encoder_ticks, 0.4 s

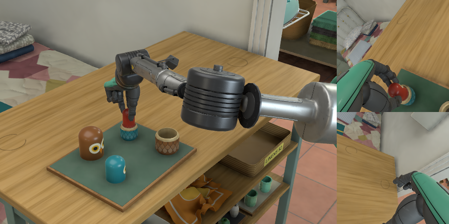R joints 115 9 -70 65 -114 96 -129, 594 16 355, 0 0 -100, 100 0 0, 96, tips 15 -12 123, 21 106 124, 4 106 125, -13 107 122, -28 104 102. L joints -33 107 26 86 108 -39 -2, 555 478 90, 0 -3 -100, -100 8 -1, 23, tips 15 -28 124, 25 -66 125, 6 -67 124, -10 -43 56, -22 -41 51. Torso joints 241. Camera -470 881 753, 77 -39 -52, -44 -90 3
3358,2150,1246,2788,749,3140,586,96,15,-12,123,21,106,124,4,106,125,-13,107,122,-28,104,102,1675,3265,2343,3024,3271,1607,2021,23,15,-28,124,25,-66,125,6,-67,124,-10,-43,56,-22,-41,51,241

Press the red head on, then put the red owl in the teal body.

3358,2150,1246,2788,749,3140,586,96,15,-12,123,21,106,124,4,106,125,-13,107,122,-28,104,102,1652,3264,2338,3026,3268,1639,2023,11,15,-27,124,24,-67,125,6,-68,125,-10,-44,55,-21,-41,51,241
